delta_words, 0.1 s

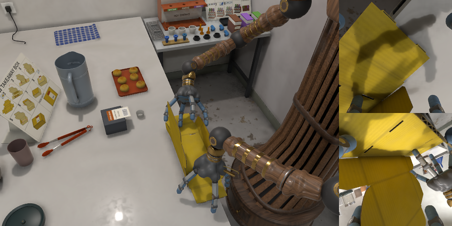R 76 993 974, -8 53 -85, 25 -81 -53, 170, tips 0 -91 180, 107 0 176, 0 98 179, -100 0 179. L 142 1057 641, -14 98 -13, 25 -9 -96, 195, tips 0 109 179, 109 -1 179, -1 -110 179, -110 0 179. Base. Camera 1836, 0 69 72, 100 0 0

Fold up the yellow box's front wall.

R down 3 near 1 tipaway 0 open 13t500487498i492500503m500501500r501501501 L right 2 down 11 near 2 tipnear 4 tipright 2 close 11t500500500i500500500m505510503r500500500 B500500500
